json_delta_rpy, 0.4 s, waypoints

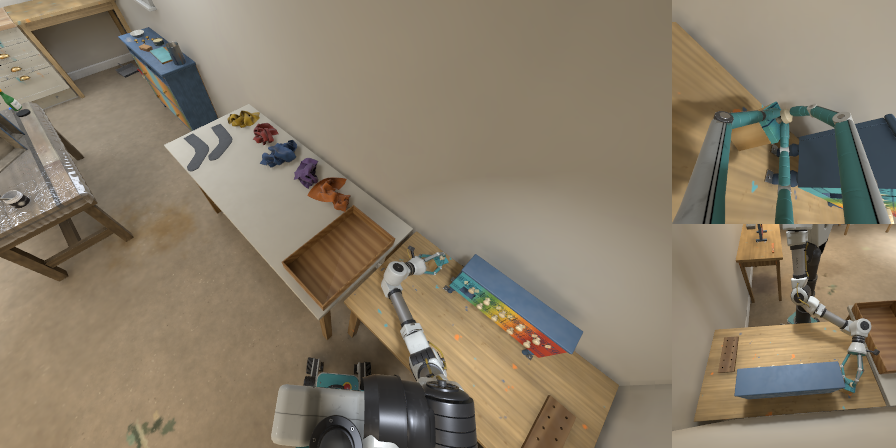R 628 -449 906, 46 -82 -33, -67 -57 47, 17, tips 0 -13 199, 15 8 200, -12 8 199. Base. Camera 44 -2 2042, 54 4 -84, 8 -100 0

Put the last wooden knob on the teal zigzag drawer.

{"arm": {"position": {"x": 0.2, "y": -0.1, "z": 0.0}, "grip": 0.17, "thumb": {"thumb_x": 0.0, "thumb_y": -9.0, "thumb_z": 0.0}, "index": {"index_x": 5.5, "index_y": 3.1, "index_z": -0.5}, "middle": {"middle_x": -7.3, "middle_y": 3.7, "middle_z": 0.0}}}
